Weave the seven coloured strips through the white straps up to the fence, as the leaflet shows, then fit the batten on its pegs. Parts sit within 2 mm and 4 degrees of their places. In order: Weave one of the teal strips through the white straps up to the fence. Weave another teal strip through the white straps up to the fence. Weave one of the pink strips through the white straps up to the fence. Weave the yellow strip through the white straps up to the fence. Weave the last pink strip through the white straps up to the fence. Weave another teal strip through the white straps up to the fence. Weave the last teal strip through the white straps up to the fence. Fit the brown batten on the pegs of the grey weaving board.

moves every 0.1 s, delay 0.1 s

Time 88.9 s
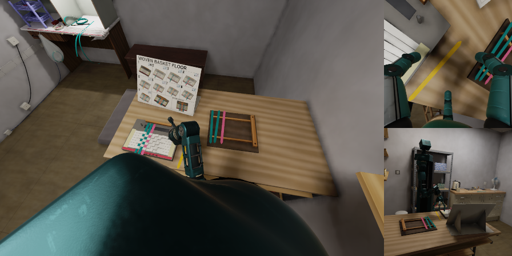C558 R491672340519593532598482493119t500432653i558534653m441534653e506645262 E544558

R498503498495517504500t500505500i490494500m510494500
R497504498495517504500t500506500i490494500m511494500
R497504497496517504500t500508500i490494500m510494500
R498503497496517505500t500508500i490494498m510494499
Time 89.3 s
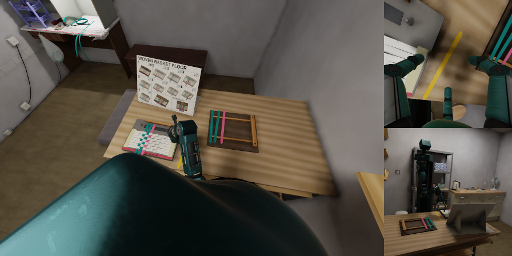C558 R490673339520596520594486470095t500439653i546526653m453527652e505644263 E544558

R498504497497517505500t500508500i490494493m510494495
R499504498497517505500t500508500i490494489m510494490
R499504497497517505500t500509500i489494487m511494486
R498503497497517506500t500512494i490494491m510494489
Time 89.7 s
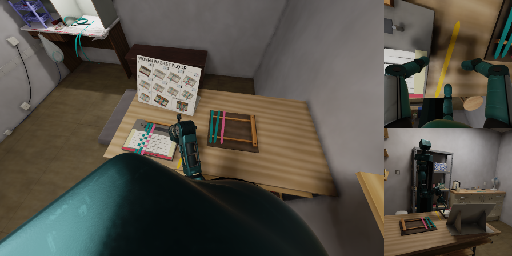C558 R489675337517598510585491447067t500450653i532518644m467519645e505644263 E544558

R498504497498517506500t500512490i491495495m510494494
R498504497498516506500t500511486i492495498m509495498
R499504497499516505500t500512489i495497499m505497499
R499504497499517505500t500509494i497498500m504498500
